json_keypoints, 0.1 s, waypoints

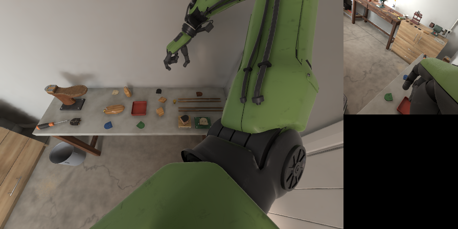R 467 -372 441, -19 7 -98, 37 93 0, 39, tips 15 10 115, 15 84 116, 6 43 74, -10 40 66. Base. Camera 103 -43 828, 40 -33 -86, -63 -78 0
{"arm": {"points": [489.5, -380.8, 558.2, 456.0, -399.6, 440.8, 477.5, -344.6, 440.6], "thumb": [14.8, 9.7, 115.3], "index": [15.2, 84.1, 116.4], "middle": [6.3, 43.5, 74.3], "ring": [-9.9, 40.4, 66.2]}, "base": [0.0, 0.0, 0.000]}

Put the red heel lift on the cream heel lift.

{"arm": {"points": [473.1, -412.4, 528.8, 446.6, -418.9, 408.3, 477.2, -369.0, 413.2], "thumb": [15.6, 10.1, 115.8], "index": [15.2, 83.8, 116.4], "middle": [6.4, 43.4, 73.7], "ring": [-9.9, 40.3, 65.9]}, "base": [0.0, 0.0, 0.001]}
